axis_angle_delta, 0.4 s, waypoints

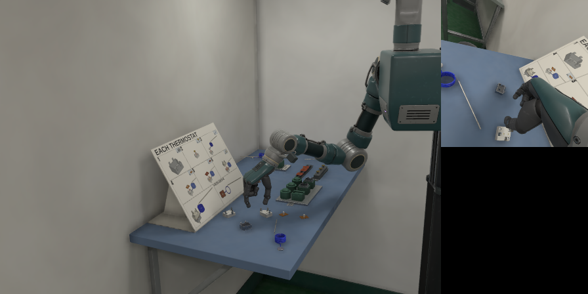R 497 32 67, 1 0 -100, 87 49 1, 27, tips 15 17 124, 15 76 126, 6 43 74, -10 40 66, -22 39 60. Base. Camera 335 1384 642, 19 -94 -27, -98 -19 -5

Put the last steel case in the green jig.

position: 3.5 5.7 -2.0; rotation: 0.06 0.01 1.00 10.6; gripper: 2.7; thumb: 0.0 0.0 0.0; index: 0.0 -0.1 0.0; middle: 0.0 0.1 0.0; ring: 0.0 0.0 0.0; little: 0.0 0.0 0.0
base: 0.0 0.0 0.0
